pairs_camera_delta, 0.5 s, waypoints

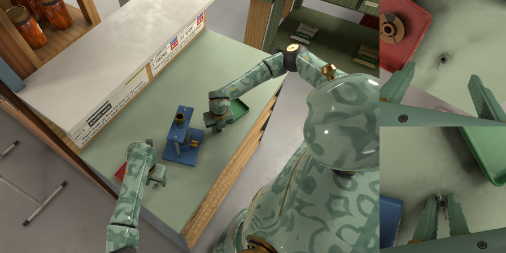R 117 14 1076, 5 53 85, 96 -25 10, 15. L -134 196 912, 5 53 85, 96 21 -18, 76. Base. Camera 942, -5 -52 -85

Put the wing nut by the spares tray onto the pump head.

R: position x=-2 y=-20 z=-32 rotation rx=+0.2 ry=+0.4 rz=+0.9 grip=-15 | L: position x=+0 y=+0 z=+0 rotation rx=+0.1 ry=+0.3 rz=+0.0 | base forward=-1 left=+0 turn_left=+0.0
